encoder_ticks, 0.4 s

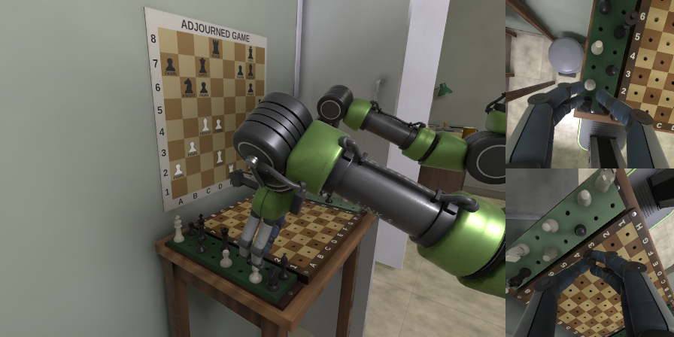R joints -12 9 105 -24 -90 -141, 533 -160 62, -11 4 -99, -84 54 12, 0, tips 0 -8 145, 12 11 146, -12 7 145. L joints 10 -2 116 42 -101 90, 489 217 59, 25 2 -97, 5 -100 -1, 17, tips 0 18 146, 12 -16 147, -12 -16 147. Torso joints 609. Base. Camera 263 560 327, 55 -79 -28, -82 -57 0
1911,2153,3240,1780,1029,446,0,0,-8,145,12,11,146,-12,7,145,2163,2022,3362,2526,901,3077,17,0,18,146,12,-16,147,-12,-16,147,609,0,0,2048

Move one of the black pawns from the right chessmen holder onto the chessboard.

1897,2249,3069,1773,1095,490,2,0,-9,144,12,10,145,-12,9,146,2163,2021,3363,2527,901,3077,17,0,18,146,12,-16,147,-12,-16,147,609,0,0,2048
